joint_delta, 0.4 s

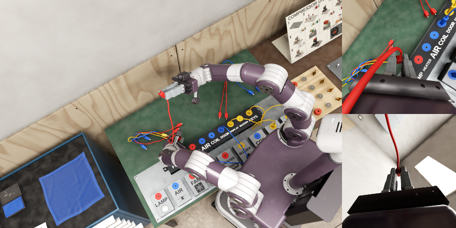R joints -12 16 21 86 -59 -85 77, 504 100 584, 17 91 38, -91 0 41, 15. L joints 9 11 67 71 -111 -43 -157, 482 115 133, 27 -60 -76, -96 -10 -27, 19. Torso joints 793. Base. Camera 85 398 1554, 33 -23 -91, -76 -64 -12

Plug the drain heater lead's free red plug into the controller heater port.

R607379499667471570803485 L596642446443355318503482 B500500500
